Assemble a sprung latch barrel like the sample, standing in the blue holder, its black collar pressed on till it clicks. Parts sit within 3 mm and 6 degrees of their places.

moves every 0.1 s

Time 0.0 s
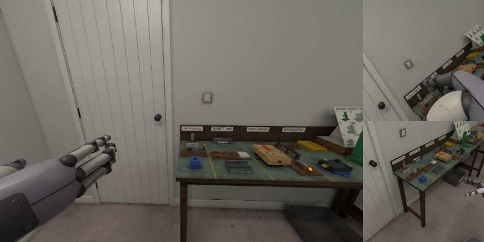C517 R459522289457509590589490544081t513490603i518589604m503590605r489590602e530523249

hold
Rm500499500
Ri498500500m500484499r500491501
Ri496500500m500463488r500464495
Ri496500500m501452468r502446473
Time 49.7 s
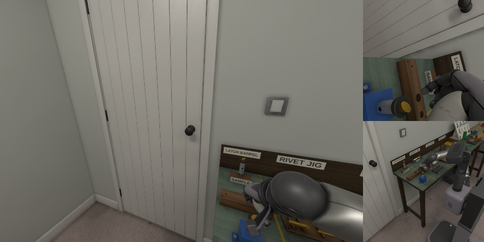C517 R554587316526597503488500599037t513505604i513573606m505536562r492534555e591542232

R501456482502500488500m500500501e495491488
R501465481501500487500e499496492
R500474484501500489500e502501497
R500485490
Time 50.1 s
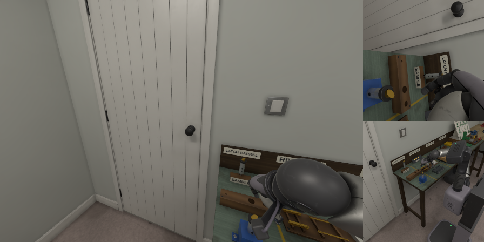C517 R555574310539592505488500599037t513505604i513573606m505536562r492534555e590540229

hold
hold
hold
hold
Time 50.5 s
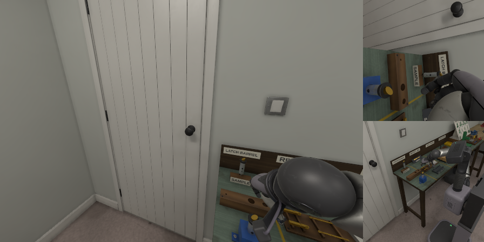C517 R555573310540591505488500599037t513505604i513573606m505536562r492534555e591540229

hold
hold
hold
hold
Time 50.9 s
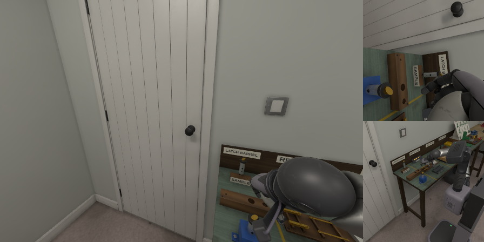C517 R555573310540591505488500599037t513505604i513573606m505536562r492534555e591540229

hold
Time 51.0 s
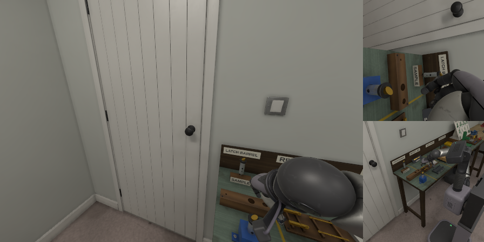C517 R555573310540591505488500599037t513505604i513573606m505536562r492534555e591540229

hold
hold
R499499500
done
